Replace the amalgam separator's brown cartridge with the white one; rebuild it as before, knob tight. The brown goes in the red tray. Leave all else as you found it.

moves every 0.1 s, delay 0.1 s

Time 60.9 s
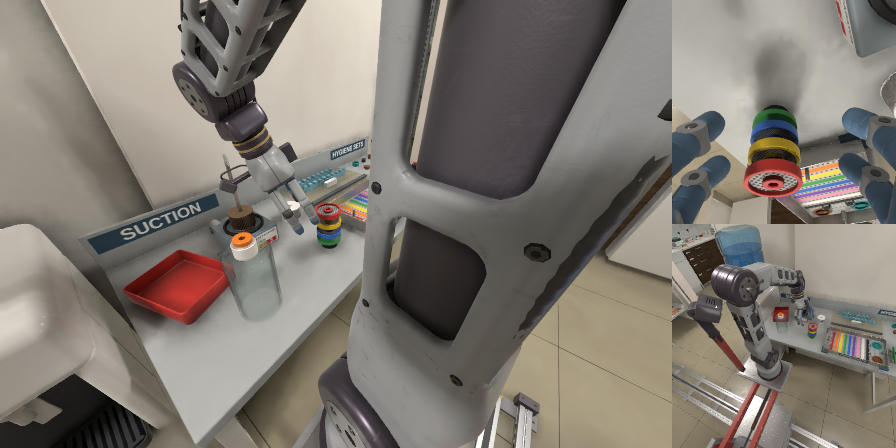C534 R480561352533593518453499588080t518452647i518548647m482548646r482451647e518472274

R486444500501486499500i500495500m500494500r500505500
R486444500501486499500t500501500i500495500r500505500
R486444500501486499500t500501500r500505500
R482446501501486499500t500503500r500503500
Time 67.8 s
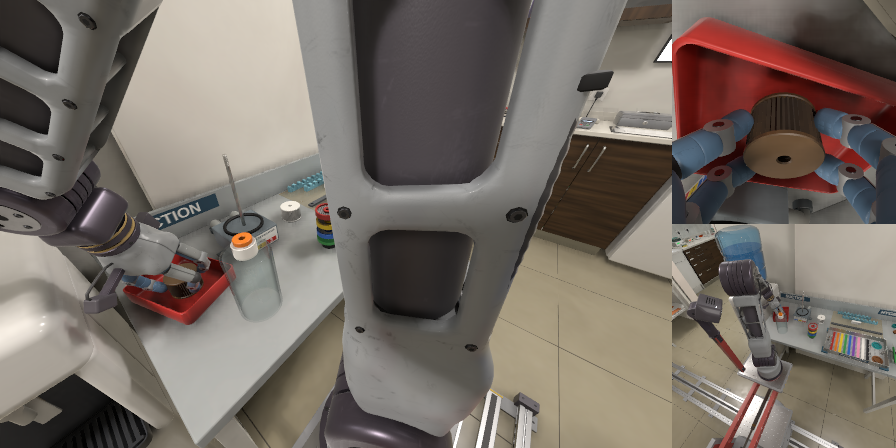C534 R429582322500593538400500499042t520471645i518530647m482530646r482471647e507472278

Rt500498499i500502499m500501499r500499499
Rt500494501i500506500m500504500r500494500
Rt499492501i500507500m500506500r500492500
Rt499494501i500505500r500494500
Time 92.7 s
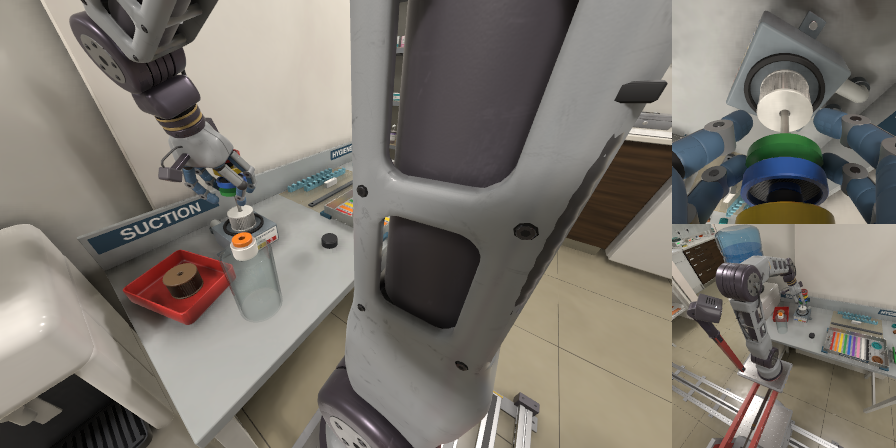C534 R446556356507593535401501516042t518471647i518529647m482533647r482467647e514472278

R500518500
R500518500t500498500i500503500m500462485r500538485
R500517499t500494500i500506500m500465487r500535487
R500515500t500491500i500509500m500469489r500531489
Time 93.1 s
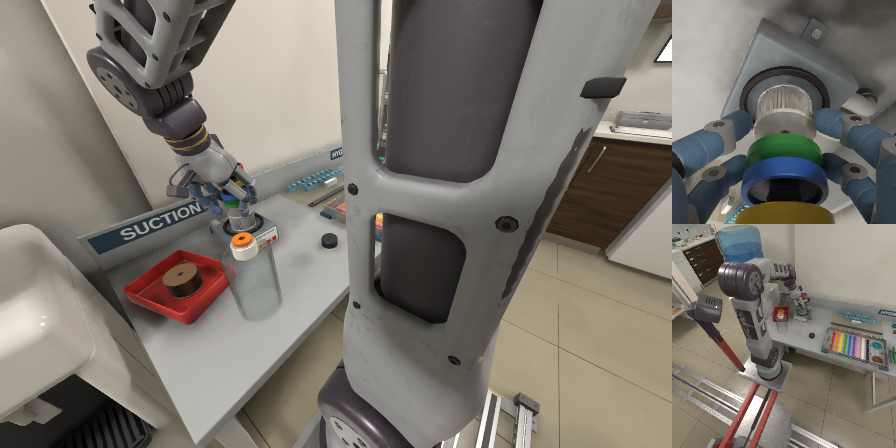C534 R446563356507593535401501516043t518471647i518529647m482533647r482467647e513472279

R501511500t500489500i500511500m500473491r500527491
R501507500t500489500i500512500m500478493r500522493
Rt500489500i500512500m500483495r500517495
Rt500491500i500510500m500487497r500512497
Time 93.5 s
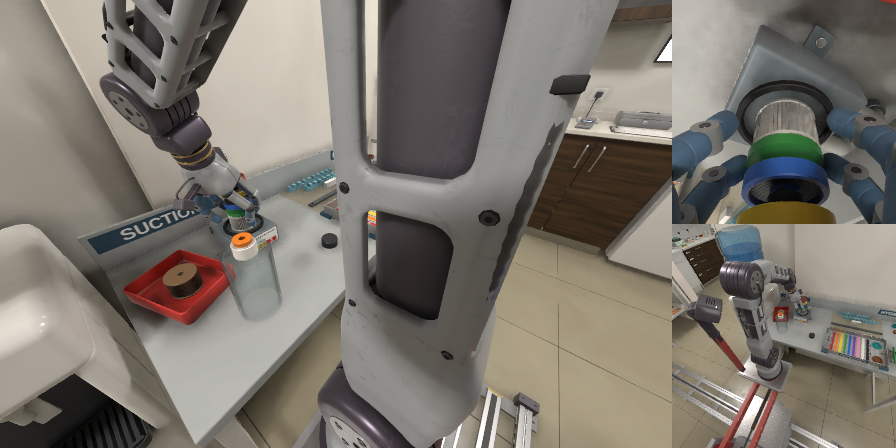C534 R446568356507593535401501515066t518459647i518540647m482534647r482467646e511472280

Rm500490498r500509498
Rm500492498r500506498
Rm500495499r500503499
Rm500498500r500500499
Rm500501500r500497500
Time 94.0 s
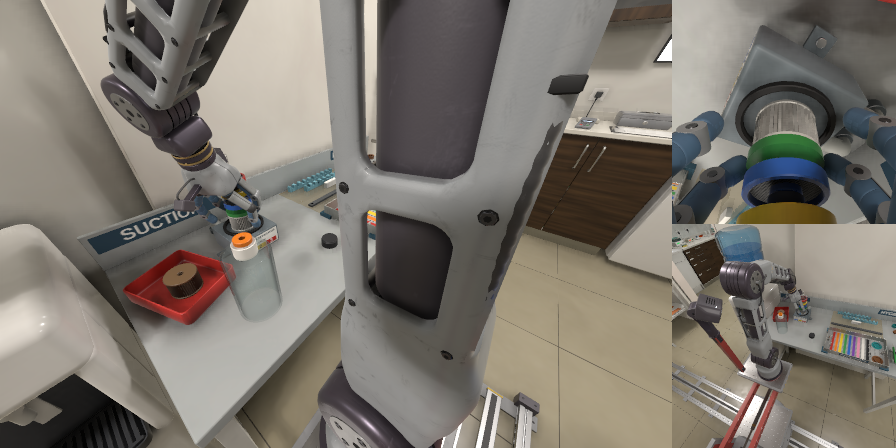C534 R446568356506593535401501515084t518450647i518550647m482535646r482466646e511472280

Rm500504500r500494501
R500500499m500506500r500492501
R499499499m500509501r500488501
R499497497m500511501r500489500
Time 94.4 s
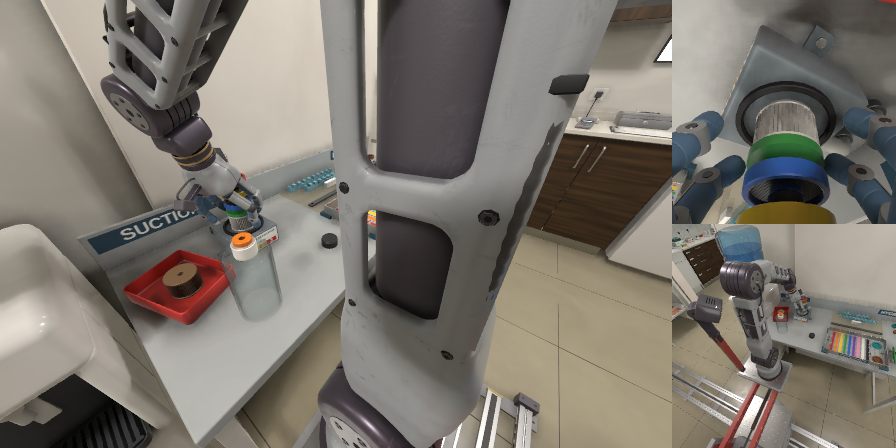C534 R446568356506593535401501516084t518450647i518550647m482540646r482459647e511472280

R499494494m500509500
R498488486
R498481478
R504474470497500501500
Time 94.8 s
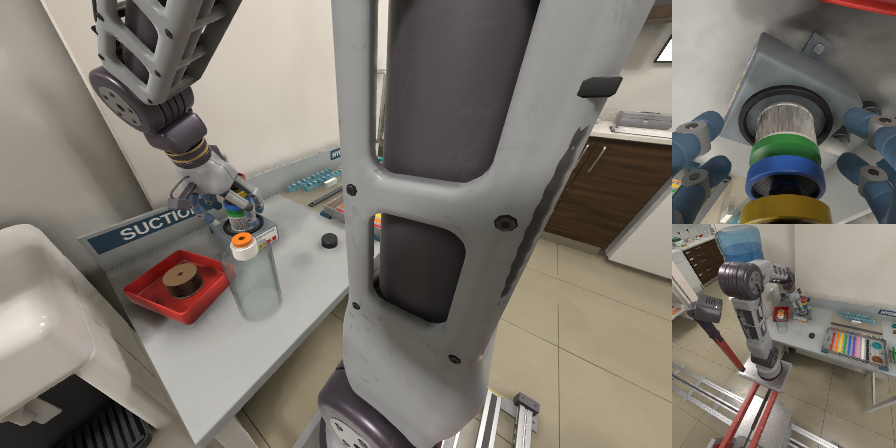C534 R446564351506593535401501515084t518450647i518550647m482549647r482450647e515472277

R512470465493500502500i500499500r500501500
R519468464490500502500
R524470464488500502500
R527472464487500502500
